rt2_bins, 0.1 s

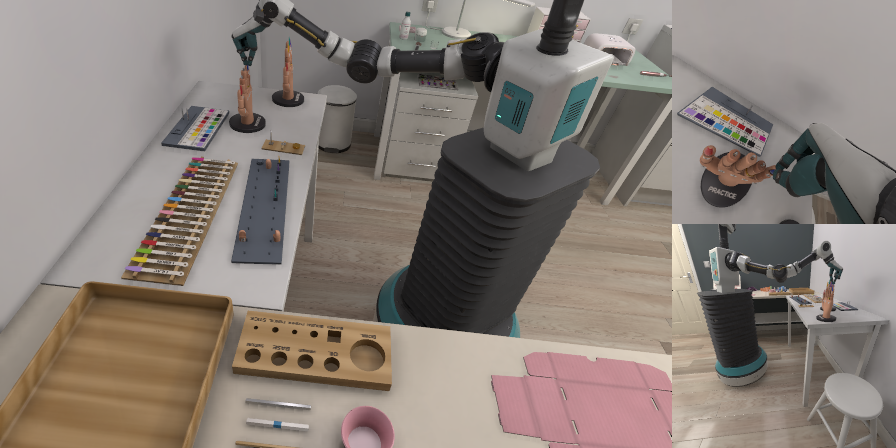R 496 -718 985, -3 1 -100, 71 -70 -3, 0, tips 16 38 124, 17 50 125, 6 45 63, -10 43 56, -22 41 51. Base. Camera 1004 558 1516, -44 -60 -66, -85 53 8

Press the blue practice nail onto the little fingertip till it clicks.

0 128 128 126 128 128 128 254 128 131 126 129 125 126 128 128 128 128 128 128 128 128 128 128 128 128
